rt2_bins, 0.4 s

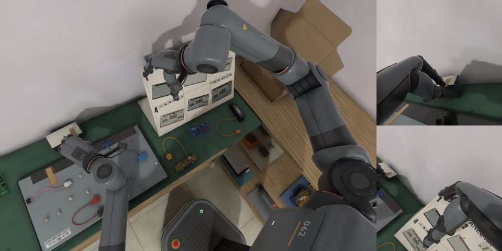R 602 -146 274, 0 0 -100, 100 0 0, 96, tips 17 -13 122, 29 106 124, 6 107 125, -18 107 121. L 731 125 52, 61 -10 -79, -76 -36 -54, 0, tips 17 -38 123, 24 -53 126, 6 -44 75, -13 -40 67. Base. Camera 367 117 733, 17 -43 -89, -72 -67 18

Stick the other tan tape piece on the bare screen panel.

0 128 128 128 128 128 128 0 128 128 128 128 128 128 128 128 128 128 128 128 125 129 149 129 137 126 255 129 125 128 128 131 128 128 128 125 128 128 125 128 128 128
